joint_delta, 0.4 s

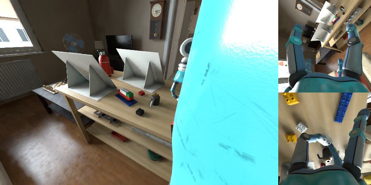R joints -51 69 24 127 74 -78 -24, 139 -511 95, -8 9 -99, 83 56 -1, 25, tips 0 -18 122, 91 0 113, 0 20 122, -98 0 107. L joints 26 48 17 101 -60 92 -150, 420 310 407, 13 -96 -26, -96 -7 -26, 126, tips 0 73 123, 73 0 123, 0 -73 123, -73 0 123. Torso joints 481. Base. Head -60 30. Camera 121 -78 339, 44 -75 -50, -86 -51 0

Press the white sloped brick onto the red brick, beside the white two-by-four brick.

R694571324594454461639485t500523485i503500497m500466476r500500500 L501500500500500500500500 B500500500 E500500
